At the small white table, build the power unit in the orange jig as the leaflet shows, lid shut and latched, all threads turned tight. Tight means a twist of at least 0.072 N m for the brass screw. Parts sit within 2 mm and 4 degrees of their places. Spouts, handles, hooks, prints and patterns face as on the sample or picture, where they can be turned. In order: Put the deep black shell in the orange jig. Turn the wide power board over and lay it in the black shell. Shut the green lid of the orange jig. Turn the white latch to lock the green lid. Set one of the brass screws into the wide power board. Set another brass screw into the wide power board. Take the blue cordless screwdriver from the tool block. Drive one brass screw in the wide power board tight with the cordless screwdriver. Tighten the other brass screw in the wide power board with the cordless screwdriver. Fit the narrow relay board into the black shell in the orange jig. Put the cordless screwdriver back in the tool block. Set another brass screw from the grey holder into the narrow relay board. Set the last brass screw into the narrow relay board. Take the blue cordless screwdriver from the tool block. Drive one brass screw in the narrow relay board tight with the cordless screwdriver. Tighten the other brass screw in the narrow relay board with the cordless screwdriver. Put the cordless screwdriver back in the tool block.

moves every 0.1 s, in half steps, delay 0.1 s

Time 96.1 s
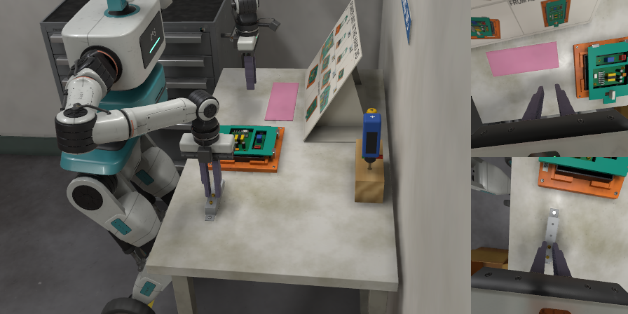C535 R467746557500600500599500484016e403667518 L495728673500600499484499401030e476639743

L493488605e448520590
L494490587e453522573
L496494562e465518548
L499496540e478512530
L499498520e489504513
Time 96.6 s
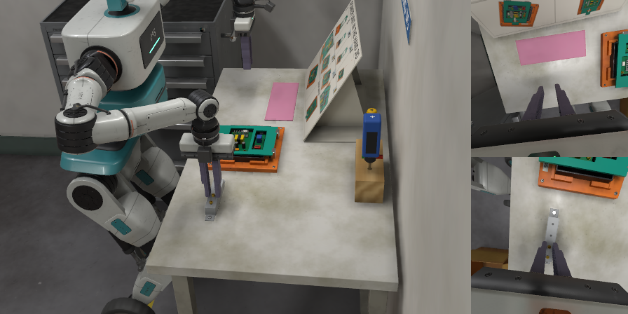C535 R467746557500600500599500484016e403667518 L493724699500600499484499401030e461645767

L501500508
hold
hold
R500500500500500500497
hold
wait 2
